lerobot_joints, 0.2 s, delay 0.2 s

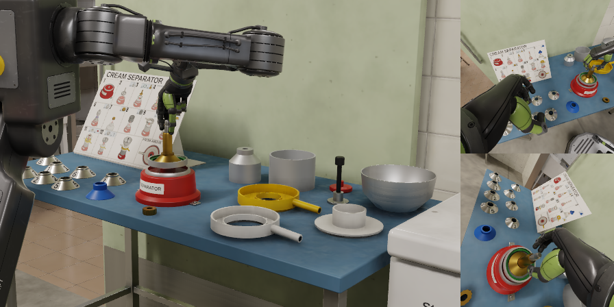R joints 76 65 -85 119 69 -50 22, 452 -194 187, 0 3 -100, 80 60 2, 38, tips 15 19 124, 24 73 125, 6 72 125, -10 41 59, -22 40 54. L joints 80 71 -66 120 96 -59 38, 429 181 331, -16 -43 -89, -94 33 0, 30, tips 16 -16 108, 16 -78 109, 6 -44 74, -10 -41 66, -21 -39 59. Torso joints 442. Base. Camera -1216 -840 524, 94 27 -22, 28 -96 1
{"right_j1.pos": 75.8, "right_j2.pos": 64.9, "right_j3.pos": -85.0, "right_j4.pos": 118.6, "right_j5.pos": 69.0, "right_j6.pos": -49.5, "right_j7.pos": 22.2, "right_grip.pos": 40, "right_thumb_x.pos": 15.1, "right_thumb_y.pos": 19.3, "right_thumb_z.pos": 123.9, "right_index_x.pos": 23.8, "right_index_y.pos": 73.3, "right_index_z.pos": 125.3, "right_middle_x.pos": 5.8, "right_middle_y.pos": 71.9, "right_middle_z.pos": 124.9, "right_ring_x.pos": -10.2, "right_ring_y.pos": 41.2, "right_ring_z.pos": 58.8, "right_little_x.pos": -22.2, "right_little_y.pos": 40.0, "right_little_z.pos": 54.1, "left_j1.pos": 79.7, "left_j2.pos": 71.0, "left_j3.pos": -66.3, "left_j4.pos": 119.7, "left_j5.pos": 96.1, "left_j6.pos": -58.9, "left_j7.pos": 38.0, "left_grip.pos": 31, "left_thumb_x.pos": 16.0, "left_thumb_y.pos": -15.6, "left_thumb_z.pos": 108.4, "left_index_x.pos": 15.7, "left_index_y.pos": -78.0, "left_index_z.pos": 108.9, "left_middle_x.pos": 6.0, "left_middle_y.pos": -43.6, "left_middle_z.pos": 74.1, "left_ring_x.pos": -10.1, "left_ring_y.pos": -40.6, "left_ring_z.pos": 66.0, "left_little_x.pos": -21.2, "left_little_y.pos": -39.3, "left_little_z.pos": 59.4, "t1.pos": 442.3, "forward.pos": 0.0, "left.pos": 0.0, "turn_left.pos": 0.0}

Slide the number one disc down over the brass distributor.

{"right_j1.pos": 81.4, "right_j2.pos": 69.1, "right_j3.pos": -82.4, "right_j4.pos": 114.3, "right_j5.pos": 86.3, "right_j6.pos": -52.9, "right_j7.pos": 3.7, "right_grip.pos": 40, "right_thumb_x.pos": 15.4, "right_thumb_y.pos": 19.7, "right_thumb_z.pos": 123.6, "right_index_x.pos": 23.6, "right_index_y.pos": 73.8, "right_index_z.pos": 125.1, "right_middle_x.pos": 5.7, "right_middle_y.pos": 73.2, "right_middle_z.pos": 125.0, "right_ring_x.pos": -10.2, "right_ring_y.pos": 39.7, "right_ring_z.pos": 63.8, "right_little_x.pos": -21.0, "right_little_y.pos": 38.9, "right_little_z.pos": 59.2, "left_j1.pos": 70.8, "left_j2.pos": 63.9, "left_j3.pos": -70.5, "left_j4.pos": 105.0, "left_j5.pos": 90.1, "left_j6.pos": -49.4, "left_j7.pos": 30.3, "left_grip.pos": 27, "left_thumb_x.pos": 15.4, "left_thumb_y.pos": -19.4, "left_thumb_z.pos": 105.9, "left_index_x.pos": 16.1, "left_index_y.pos": -74.7, "left_index_z.pos": 106.6, "left_middle_x.pos": 6.0, "left_middle_y.pos": -43.7, "left_middle_z.pos": 72.9, "left_ring_x.pos": -10.1, "left_ring_y.pos": -40.6, "left_ring_z.pos": 64.8, "left_little_x.pos": -21.3, "left_little_y.pos": -39.3, "left_little_z.pos": 58.3, "t1.pos": 441.6, "forward.pos": 0.0, "left.pos": 0.0, "turn_left.pos": 0.0}
